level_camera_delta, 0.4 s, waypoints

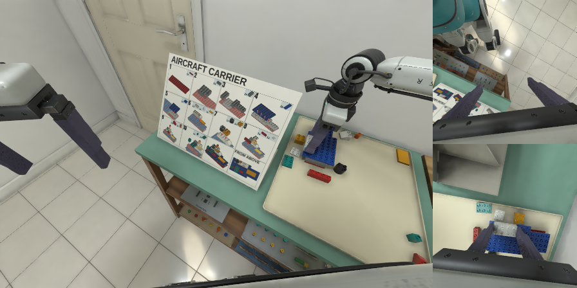R 323 438 376, 0 100 1, 48 -1 88, 63. L -273 256 170, 0 100 0, -100 0 -9, 128. Base. Camera 498, 0 77 64, 100 0 0

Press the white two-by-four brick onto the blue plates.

R503504498499500500489 L501499502500500500500 B500500500
